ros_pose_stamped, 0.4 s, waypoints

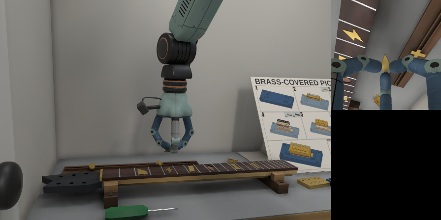R 419 -191 956, 0 0 -100, 61 -80 1, 13, tips 0 -15 133, 12 7 133, -12 7 133. Base. Camera 105 328 1157, 54 -83 -16, -83 -55 3
pose: {position: {x: 0.4192, y: -0.1911, z: 0.9556}, orientation: {x: 0.948, y: 0.320, z: 0.000, w: 0.003}}
gripper: {position: 0.0130}
thumb: {thumb_x: 0.0000, thumb_y: -0.0153, thumb_z: 0.1326}
index: {index_x: 0.0123, index_y: 0.0074, index_z: 0.1326}
middle: {middle_x: -0.0120, middle_y: 0.0067, middle_z: 0.1332}
base: {forward: 0.0000, left: 0.0000, turn_left: 0.000}

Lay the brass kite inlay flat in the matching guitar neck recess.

pose: {position: {x: 0.3801, y: -0.1975, z: 0.9580}, orientation: {x: 0.780, y: 0.626, z: -0.002, w: 0.002}}
gripper: {position: 0.0098}
thumb: {thumb_x: 0.0000, thumb_y: -0.0145, thumb_z: 0.1318}
index: {index_x: 0.0107, index_y: 0.0064, index_z: 0.1315}
middle: {middle_x: -0.0108, middle_y: 0.0060, middle_z: 0.1325}
